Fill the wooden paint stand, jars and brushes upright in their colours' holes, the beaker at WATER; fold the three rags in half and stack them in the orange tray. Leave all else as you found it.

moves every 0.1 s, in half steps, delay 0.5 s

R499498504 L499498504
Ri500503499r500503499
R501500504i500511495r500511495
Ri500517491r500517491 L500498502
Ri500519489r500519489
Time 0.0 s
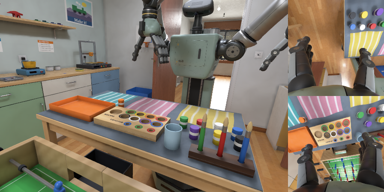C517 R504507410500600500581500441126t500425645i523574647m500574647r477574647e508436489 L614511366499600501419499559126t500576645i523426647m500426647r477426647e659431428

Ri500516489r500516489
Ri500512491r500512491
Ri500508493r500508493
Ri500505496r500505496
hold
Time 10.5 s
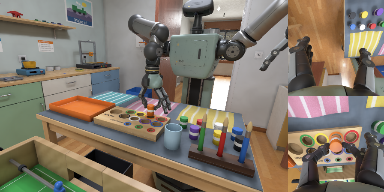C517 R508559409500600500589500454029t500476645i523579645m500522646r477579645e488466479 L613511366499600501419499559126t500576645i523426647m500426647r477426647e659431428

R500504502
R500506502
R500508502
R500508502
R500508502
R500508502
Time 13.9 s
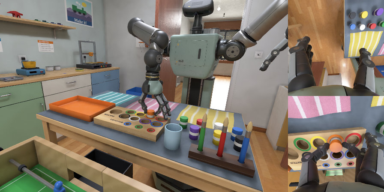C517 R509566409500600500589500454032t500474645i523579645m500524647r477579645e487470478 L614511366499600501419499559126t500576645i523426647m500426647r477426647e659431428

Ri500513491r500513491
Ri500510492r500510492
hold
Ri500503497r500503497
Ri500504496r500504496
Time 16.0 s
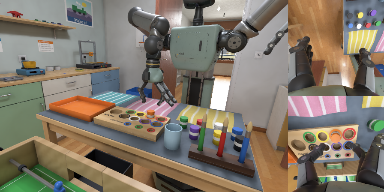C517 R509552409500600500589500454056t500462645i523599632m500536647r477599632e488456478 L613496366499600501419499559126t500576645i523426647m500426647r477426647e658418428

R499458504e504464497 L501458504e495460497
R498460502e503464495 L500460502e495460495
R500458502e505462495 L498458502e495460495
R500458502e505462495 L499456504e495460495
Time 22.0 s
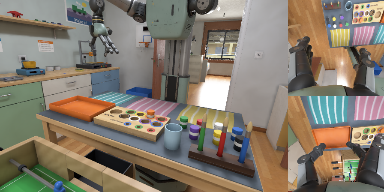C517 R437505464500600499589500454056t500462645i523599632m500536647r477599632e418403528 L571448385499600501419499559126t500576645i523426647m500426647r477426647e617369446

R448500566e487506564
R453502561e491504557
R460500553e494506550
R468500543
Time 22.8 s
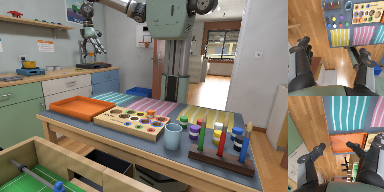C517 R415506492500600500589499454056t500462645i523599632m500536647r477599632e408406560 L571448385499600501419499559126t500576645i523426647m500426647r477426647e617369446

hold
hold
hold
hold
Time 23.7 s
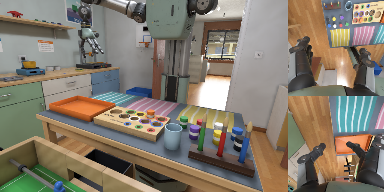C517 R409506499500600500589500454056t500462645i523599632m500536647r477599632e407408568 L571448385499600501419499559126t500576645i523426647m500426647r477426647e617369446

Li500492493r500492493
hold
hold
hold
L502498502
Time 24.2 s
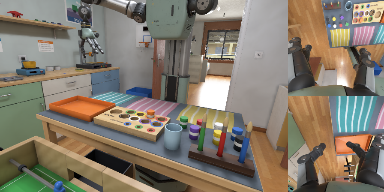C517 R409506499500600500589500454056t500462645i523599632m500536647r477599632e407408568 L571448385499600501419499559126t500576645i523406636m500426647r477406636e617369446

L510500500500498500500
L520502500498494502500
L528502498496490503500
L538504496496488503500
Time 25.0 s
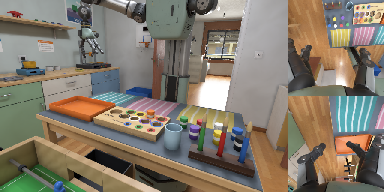C517 R409506499500600500589500454056t500462645i523599632m500536647r477599632e407408568 L573449385499600500418499557126t500576645i523398629m500426647r477398629e618370447

L565528499500478508500e548526513
L568536502500476508500e550532512
L564546505502476508500e551540512
L559554508502476510500e551546512
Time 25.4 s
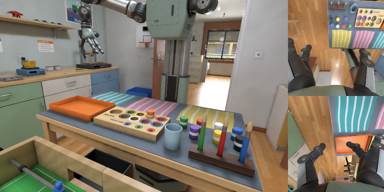C517 R409506499500600500589500454056t500462645i523599632m500536647r477599632e407408568 L583451383496600499412497547126t500576645i523398629m500426647r477398629e625372449

L552564514504476509500
L541572518504476511500
L528580519507478513500
L515588521509480512500e540568498
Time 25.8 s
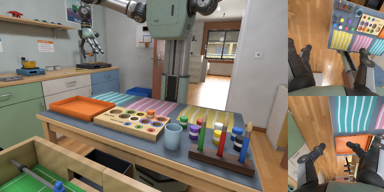C517 R409506499500600500589500454056t500462645i523599632m500536647r477599632e407408568 L597458382490599497405491531126t500576645i523398629m500426647r477398629e637378452

L499592525511482512500e537578492
L483596526511484512500e530582488
L467596527511486512500e521582483
L449594531512488510500e514584477
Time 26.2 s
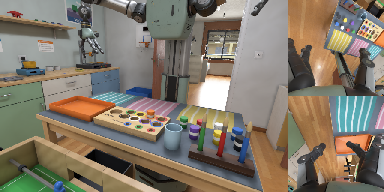C517 R409506499500600500589500454056t500462645i523599632m500536647r477599632e407408568 L607473385481598498403482513126t500576645i523398629m500426647r477398629e649389455

L435588532512490510500e504584471
L423582532514490509500e493578465
L413574533516492509500e478574455
L407566534517492505500e471568449
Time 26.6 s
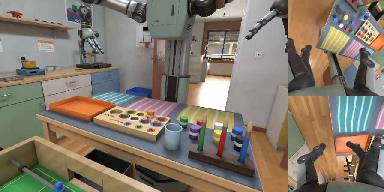C517 R409506499500600500589500454056t500462645i523599632m500536647r477599632e407408568 L605493389472596503404472499126t500576645i523398629m500426647r477398629e657405454

L405554532515494503500e463558449
L405546534516494499500e458554445
Re500500498 L407538532513494495500e447544444
L412530529513496493500e441530441
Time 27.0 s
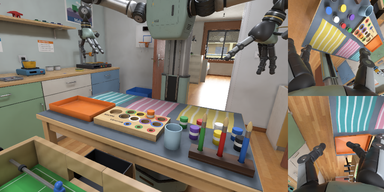C517 R409506499500600500589500454056t500462645i523599632m500536647r477599632e407408568 L590512396465593511407466488126t500576645i523398629m500426647r477398629e658422449

L419520525508498490500e437516444
L431516521505498487500e433504445
L438512517503498485500e432496451
L447506511499498484500e433490455
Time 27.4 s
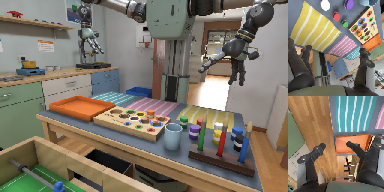C517 R409506498500600500589500454056t500462645i523599632m500536647r477599632e407408568 L570524403464591521408468479126t500576645i523398629m500426647r477398629e650435438

L458502507496498482500e434484459
L465498501494498481500e433474465
L474494495490498482500e438466468
L481492490488498482500e443466473
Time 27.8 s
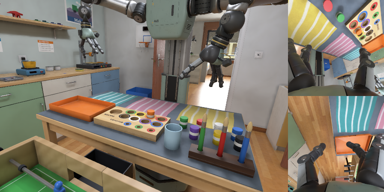C517 R409506499500600500589500454056t500462645i523599632m500536647r477599632e407408568 L553529408471592526406477476126t500576645i523398629m500426647r477398629e637439426

L489490486488496484500e449464480
L494488483488496484500e452464484
L498486480487496486500e457464489
L500486482487496486500e459468490
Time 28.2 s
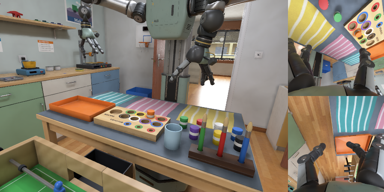C517 R409506499500600500589500454056t500462645i523599632m500536647r477599632e407408568 L545530408484596522404489475126t500576645i523398629m500426647r477398629e624436418

L502484481487496488500e466470493
L503486483490496490500e468472494
L503488487490496492500e475478497
L504490489493498495500e479484498
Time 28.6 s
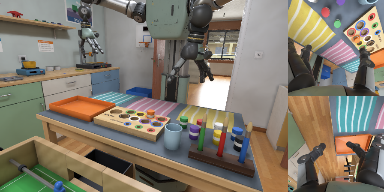C517 R409506499500600500589500454056t500462645i523599632m500536647r477599632e407408568 L543528404495599513404499473126t500576645i523398629m500426647r477398629e613428414

L505492493495498497500e485490499
hold
L502498500
hold
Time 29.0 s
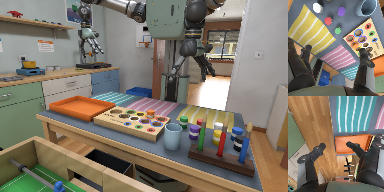C517 R409506499500600500589500454056t500462645i523599632m500536647r477599632e407408568 L543525400503600505405504470126t500576645i523398629m500426647r477398629e607421413

hold
hold
hold
hold
L503496504
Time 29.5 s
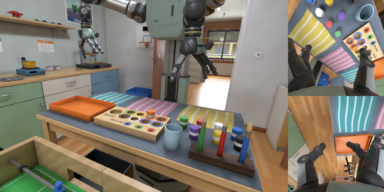C517 R409506499500600500589500454056t500462645i523599632m500536647r477599632e407408569 L543524398505600502405505469126t500576645i523398629m500426647r477398629e605419413

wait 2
L500500502
L500504502t500496500m500504500
L501508504t500493500m500507500
L503516504t500490500m500510500
L502524502t500490500m500510500
L500530502t500491500m500510500
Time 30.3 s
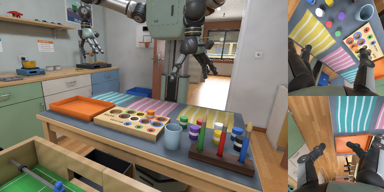C517 R409506499500600500589500454056t500462645i523599632m500536647r477599632e407408569 L544524398505600502405505469126t500576645i523398629m500426647r477398629e605418413

L500532502t500492500m500510500
L503534504t500494500m500511500
L503536504t500494499m500511500e493532495
L503536504t500494499m500511500e491536496
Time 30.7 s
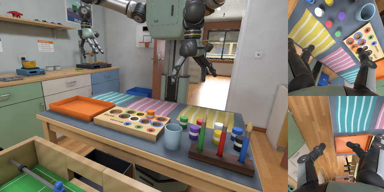C517 R409506499500600500589500454056t500462645i523599632m500536647r477599632e407408569 L544527399505600502405505469114t500567645i523398629m500435647r477398629e604419412

L502534502t500493500m500511500
L500534502498500500500t500492500m500511500
L500534502t500491500m500505500e491526496
L501534504t500491500m500504500e492534500
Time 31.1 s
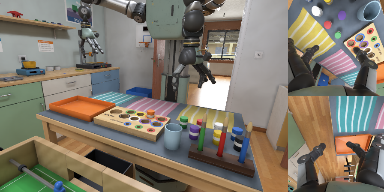C517 R409506499500600500589500454056t500462645i523599632m500536647r477599632e407408569 L543534399505600502405505469093t500558646i523398629m500448647r477398629e603423411

L503536504t500491500e491530498
L502536502500500500500t500491500e487524499
L500532502t500499500m500508499e487522499
L500530502t500488498i500503503m500523495r500503503e487520499
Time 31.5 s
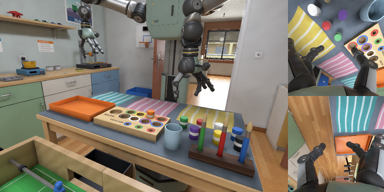C517 R409506499500600500589500454056t500462645i523599632m500536647r477599632e407408569 L543542399505600502405505469072t500551645i523398629m500461647r477398629e601429411

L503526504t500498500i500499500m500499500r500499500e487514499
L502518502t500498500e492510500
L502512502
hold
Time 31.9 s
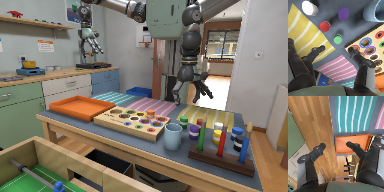C517 R409506499500600500589500454056t500462645i523599632m500536647r477599632e407408569 L543550399505600502405505469060t500541645i523398629m500463647r477398629e600435410

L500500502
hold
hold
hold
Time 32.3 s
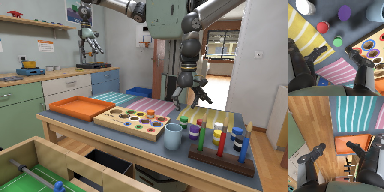C517 R409506499500600500589500454056t500462645i523599632m500536647r477599632e407408569 L543555399505600502405505469053t500537645i523398630m500467646r477398630e598438410

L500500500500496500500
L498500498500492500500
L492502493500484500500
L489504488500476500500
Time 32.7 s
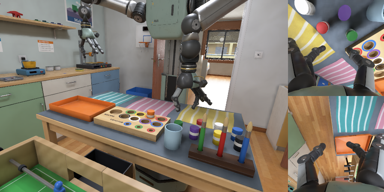C517 R409506499500600500589500454056t500462645i523599632m500536647r477599632e407408569 L543556399505600502405505469056t500538645i523399630m500464647r477399630e598439410

L487508486500470500500
L487508484498468500500
L486508482498466500500
L486508482500466500500
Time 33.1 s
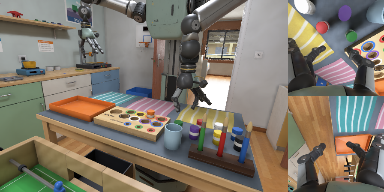C517 R409506499500600500589500454056t500462645i523599632m500536647r477599632e407408569 L543556399505600502407505465056t500538645i523399630m500464647r477399630e598439410

L487508486500470500500
L487506488498474500500
L492504491498482500500
L497502495500488500500
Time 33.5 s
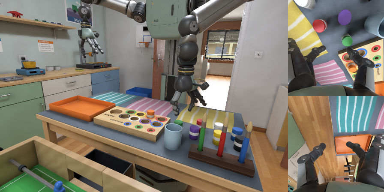C517 R409506499500600500589500454056t500462645i523599632m500536647r477599632e407408569 L539558395504600503417505445056t500538645i523399630m500464647r477399630e595441410

hold
hold
hold
L500500500
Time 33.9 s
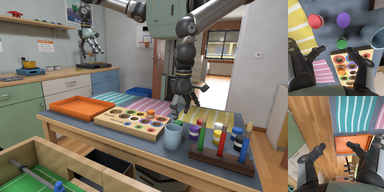C517 R409506499500600500589500454056t500462645i523599632m500536647r477599632e407408569 L536560392504600504431505428056t500538645i523399630m500464647r477399630e591444410

L498502498
L495504495
L492506493
L492504493
L497502496
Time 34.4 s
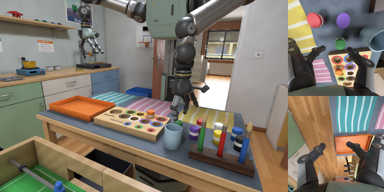C517 R409506499500600500589500454056t500462645i523599632m500536647r477599632e407408569 L536560391504600504434506426056t500538645i523399630m500464647r477399630e590445410

L500500500
hold
hold
L502502500
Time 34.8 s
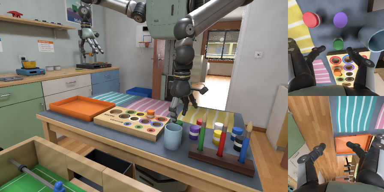C517 R409506499500600500589500454056t500462645i523599632m500536647r477599632e407408569 L534562390504600504433506426056t500538645i523399630m500464647r477399630e588446410

L500504500
L500508502
L502512502
L502516502
L502518500
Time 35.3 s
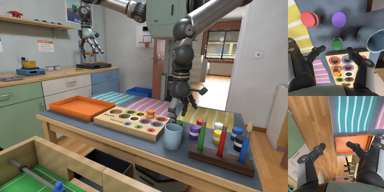C517 R409506499500600500589500454056t500462645i523599632m500536647r477599632e407408569 L534562390504600504433506426056t500538645i523399630m500464647r477399630e587446410

L502516500
L500514502
L500510502
hold
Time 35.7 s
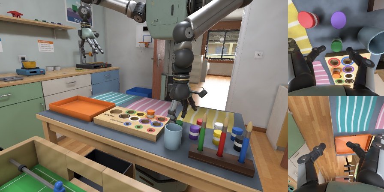C517 R409506499500600500589500454056t500462645i523599632m500536647r477599632e407408569 L534564389504600504433506426056t500538645i523399630m500464647r477399630e587447410

L502500502
hold
hold
hold
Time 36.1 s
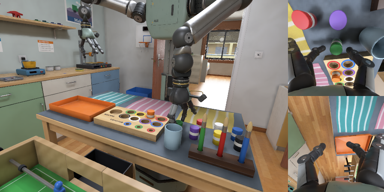C517 R409506499500600500589500454056t500462645i523599632m500536647r477599632e407408569 L534568389504600504433506426056t500538645i523399630m500464647r477399630e585450411

Lt500496500m500504500
Lt500493500m500507500
Lt500490500m500510500
Lt500488500m500511500
Lt500488500m500512500
Lt500497499i500499499m500504499r500499499
Lt500493498i500501501m500510497r500501501
Lt500489496i500504503m500517493r500504503
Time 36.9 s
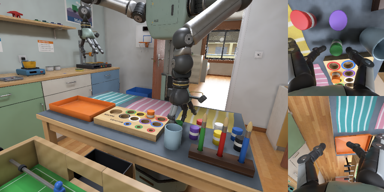C517 R409506499500600500589500454056t500462645i523599632m500536647r477599632e407408569 L534569389504600504433506426051t500535645i523399630m500467647r477399630e585450411

Lt500487496i500507506m500519493r500507506
Lt500486496i500507505m500519494r500507505
Li500506505r500506505
Lt500487496i500507505r500507505
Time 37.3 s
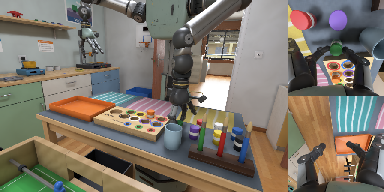C517 R409506499500600500589500454056t500462645i523599632m500536647r477599632e407408569 L534569389504600504433506426031t500525645i523399631m500477647r477399631e585450411

Li500507504m500519493r500507504
L500496502i500504503r500504503
L500490502i500503502r500503502
L500480500i500503502r500503502
